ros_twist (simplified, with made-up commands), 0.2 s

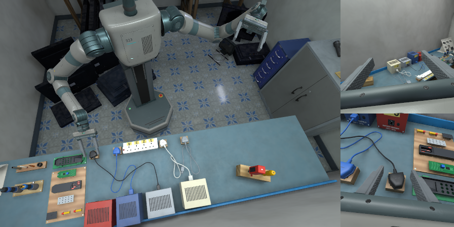R 461 -541 69, 77 -20 -61, -25 -97 0, 72. L 437 487 549, 63 -77 -7, -76 -64 11, 128. Base. Camera 860 -199 1150, -36 21 -91, 45 89 3

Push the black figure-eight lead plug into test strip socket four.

right_twist: {linear: {x: 0.004, y: -0.005, z: -0.035}, angular: {x: 0.00, y: 0.00, z: 0.00}}
right_gripper: {position: 0.072}
left_twist: {linear: {x: 0.000, y: 0.000, z: 0.000}, angular: {x: 0.00, y: 0.00, z: 0.00}}
left_gripper: {position: 0.128}
cmd_vel: {linear: {x: 0.000, y: 0.000}, angular: {z: 0.00}}
